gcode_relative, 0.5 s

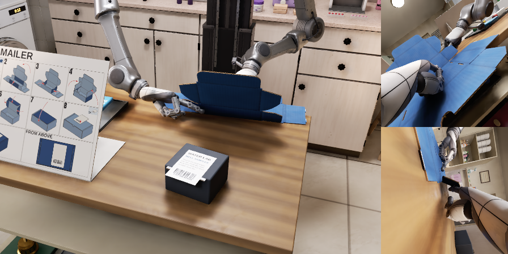R 676 -4 796, 52 50 -69, -42 86 29, 0, tips 29 90 95, 34 151 110, 5 44 69, -10 43 72. L 462 133 780, 39 -11 -92, -89 22 -40, 0, tips 28 -89 96, 24 -125 130, 5 -44 69, -11 -43 71. Base. Camera 1655 338 1410, -82 -24 -51, -29 96 1

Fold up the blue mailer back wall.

T1 G91 G1 X5.4 Y13.4 Z1.4 A0.0 B1.4 C5.7 S0.0
T1 M100 (index) -16.5 0.8 -1.0
T2 G91 G1 X-2.2 Y-1.0 Z6.2 A1.2 B5.0 C2.0 S0.0
